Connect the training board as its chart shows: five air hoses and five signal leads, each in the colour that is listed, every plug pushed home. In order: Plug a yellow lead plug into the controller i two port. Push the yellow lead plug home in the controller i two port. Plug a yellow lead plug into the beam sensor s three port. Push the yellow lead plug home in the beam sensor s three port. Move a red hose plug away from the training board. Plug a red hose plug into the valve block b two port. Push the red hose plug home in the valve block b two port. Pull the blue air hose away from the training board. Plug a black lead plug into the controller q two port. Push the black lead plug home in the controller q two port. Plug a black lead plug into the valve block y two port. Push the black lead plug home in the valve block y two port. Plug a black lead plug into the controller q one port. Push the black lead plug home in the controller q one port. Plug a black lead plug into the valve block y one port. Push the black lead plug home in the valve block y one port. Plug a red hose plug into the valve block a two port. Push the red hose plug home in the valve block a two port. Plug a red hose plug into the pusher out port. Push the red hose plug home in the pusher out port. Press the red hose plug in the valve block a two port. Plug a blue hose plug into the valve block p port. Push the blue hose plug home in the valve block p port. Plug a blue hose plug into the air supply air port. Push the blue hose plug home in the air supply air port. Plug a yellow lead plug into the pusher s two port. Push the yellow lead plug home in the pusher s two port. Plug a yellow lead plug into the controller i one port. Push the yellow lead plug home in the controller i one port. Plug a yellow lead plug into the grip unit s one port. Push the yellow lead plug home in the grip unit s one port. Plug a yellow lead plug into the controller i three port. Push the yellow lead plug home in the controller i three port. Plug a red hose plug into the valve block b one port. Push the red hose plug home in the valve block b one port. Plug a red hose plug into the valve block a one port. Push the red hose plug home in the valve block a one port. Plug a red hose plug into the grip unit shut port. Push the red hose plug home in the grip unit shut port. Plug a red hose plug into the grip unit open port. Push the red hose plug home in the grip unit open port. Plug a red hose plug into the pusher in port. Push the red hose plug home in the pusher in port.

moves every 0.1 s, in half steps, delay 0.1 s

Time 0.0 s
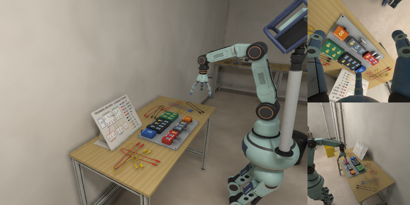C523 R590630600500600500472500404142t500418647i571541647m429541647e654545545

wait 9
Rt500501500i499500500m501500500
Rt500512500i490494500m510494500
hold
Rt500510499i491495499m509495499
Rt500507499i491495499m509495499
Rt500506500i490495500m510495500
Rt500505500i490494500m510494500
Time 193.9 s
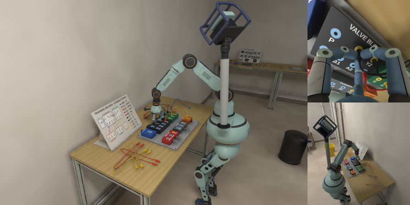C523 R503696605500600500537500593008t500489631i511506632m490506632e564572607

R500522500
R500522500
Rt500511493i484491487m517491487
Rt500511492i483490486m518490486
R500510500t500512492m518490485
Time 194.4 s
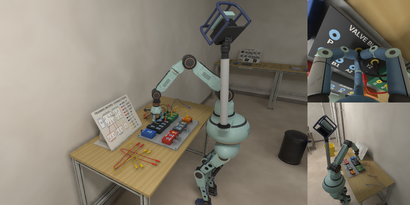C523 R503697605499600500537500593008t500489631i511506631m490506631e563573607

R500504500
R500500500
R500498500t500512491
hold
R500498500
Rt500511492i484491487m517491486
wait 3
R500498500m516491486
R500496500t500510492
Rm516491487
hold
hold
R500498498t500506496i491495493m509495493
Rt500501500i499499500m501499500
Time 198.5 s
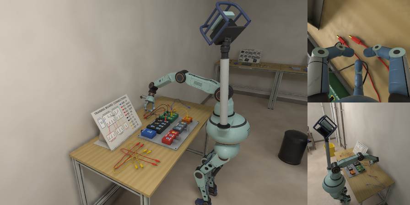C523 R482703669474582449538557573022t500481633i517510633m484509632e561614655

R481512479502500500500
R475520472502498500500
R475524472502496500500
R483520479
R491514489
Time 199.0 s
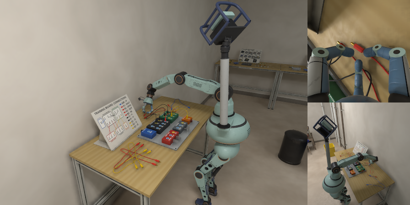C523 R476707664475583449537556574022t500481633i517510633m484509632e558619652

R495514493
R497518494
R497514496
Rm500501501
hold
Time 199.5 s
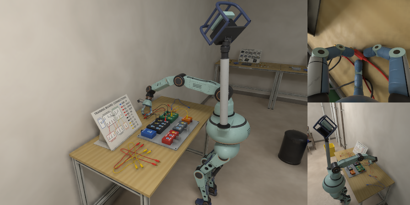C523 R475710662475583450537556574022t500481633i516510633m483509632e557621652

hold
Rt500505500i496497500m504499501
R498502498m505498500
R498504498t500505500i495497500
Rt500504499i496498499m505498499
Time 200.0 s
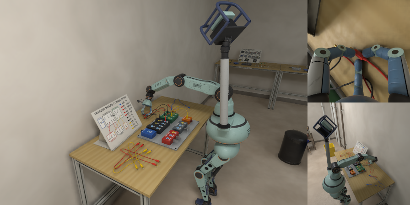C523 R475710662475583450537556574015t500485633i513508633m485508633e557621652

R500506500t500502499i497498498m504499498
Rt500503498i495497497m506498497
hold
Ri495498497
Rt500502499i494498496m507498496
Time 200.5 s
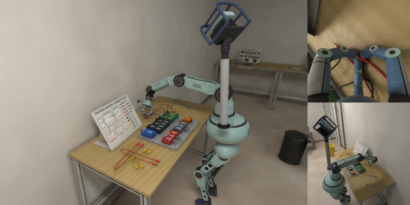C523 R475710662475583450537556574010t500488631i511505632m487506633e557621652

R498504498t500503499
R498496498i493497495m508497495
R498484498t500503499m509497495
R500470500i492497495
R500458500
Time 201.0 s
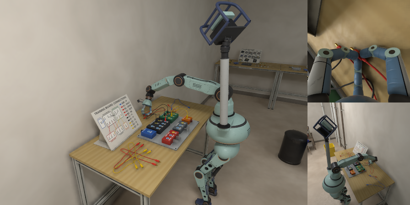C523 R475708662475583450537556574008t500491630i512504632m487505632e557618651

R500450500
R500450500i492499496
R500460500
R500472500t500500501i493500497m507498496
R502486500
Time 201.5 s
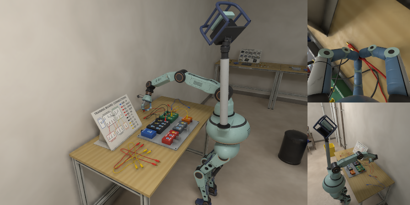C523 R475697662474583450537556574007t500492629i512503632m487505633e558611651

Rt500499501i494500497
Rm506499497
Rt500499501i495501498m505499497
Rt500499501i496501498
hold
